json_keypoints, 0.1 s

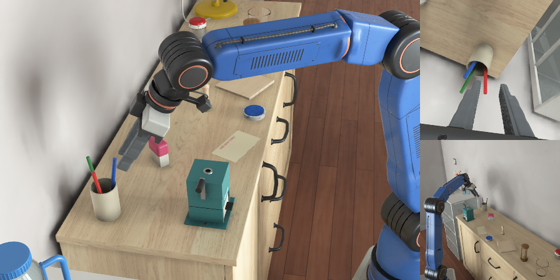R 780 491 196, 49 21 -85, -55 83 -10, 33. Camera 71 1248 954, 45 -68 -58, -85 -52 -4
{"arm": {"points": [721.6, 464.9, 297.4, 794.3, 468.7, 198.4, 765.4, 512.5, 192.9]}}

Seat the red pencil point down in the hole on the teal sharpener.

{"arm": {"points": [749.4, 476.0, 279.8, 827.5, 484.5, 185.3, 796.5, 526.6, 178.2]}}
